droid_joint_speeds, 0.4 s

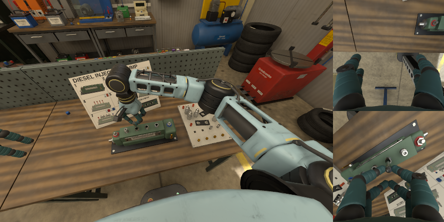R joints 80 4 -78 83 78 -100 17, 441 60 168, 0 0 -100, 50 86 0, 9, tips 19 -12 130, 19 13 130, -19 6 128, -19 -6 128. L joints 119 97 -89 124 -75 116 -59, 316 398 306, 0 0 -100, 0 -100 0, 112, tips 19 66 131, 19 -66 131, -19 -66 131, -19 66 131. Torso joints 782. Base. Head -13 52. Camera 127 -14 595, 60 -14 -78, -22 -98 0

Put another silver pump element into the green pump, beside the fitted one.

[-0.06, 0.00, -0.05, 0.00, -0.06, 0.06, 0.00, 1.00, 0.000, 0.000, 0.000, 0.000, 0.000, 0.000, 0.000, 0.000, 0.000, 0.000, 0.000, 0.000, 0.00, 0.00, 0.00, 0.00, 0.00, 0.00, 0.00, 0.00, 0.000, 0.000, 0.000, 0.000, 0.000, 0.000, 0.000, 0.000, 0.000, 0.000, 0.000, 0.000, 0.000, 0.000, 0.000, 0.000, 0.00, 0.00]
